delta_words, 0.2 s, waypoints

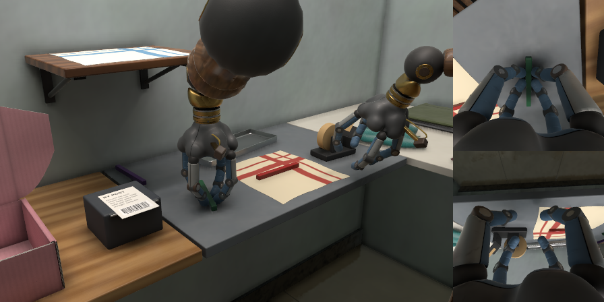R 341 373 998, -33 86 38, -92 -38 7, 72, tips 0 -46 179, 46 0 179, 0 46 179, -46 0 179. L -45 413 838, 0 100 0, -49 0 -87, 21, tips 0 21 179, 19 -1 179, 1 -19 179, -20 1 179. Base. Camera 432, 0 34 94, 100 1 0

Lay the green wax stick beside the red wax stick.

R right 0 tipaway 0i500500500m500500500r500500500 L up 13 tipaway 0 close 16t500493496i489501494m498511494r513499494 B500500500
